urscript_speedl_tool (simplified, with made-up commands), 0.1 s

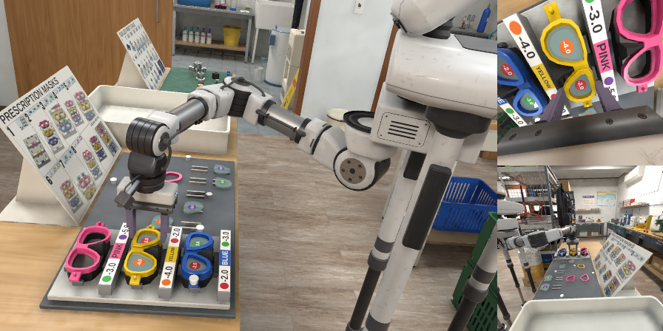R -153 549 700, 0 100 0, -100 0 7, 56. Base. Camera 619, 5 46 89, 99 -11 0

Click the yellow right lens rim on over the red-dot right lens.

speedl(in_tool([0.003, 0.001, -0.015, 0.00, 0.00, 0.00]), a=5)
rq_move(147)
set_base([0.000, 0.000, 0.00])
